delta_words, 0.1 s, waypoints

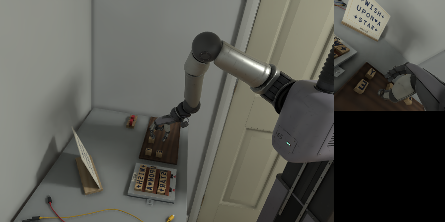R 53 629 910, -7 99 -10, -97 -5 24, 29, tips 12 18 105, 20 60 105, 5 60 105, -9 34 55. Base. Camera 1495, 7 48 88, 99 -14 0

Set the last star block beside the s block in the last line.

R left 9 down 4 away 60 tipaway 2 cw 3 close 1t500500500i500499500m500501500r500501499 B500500500
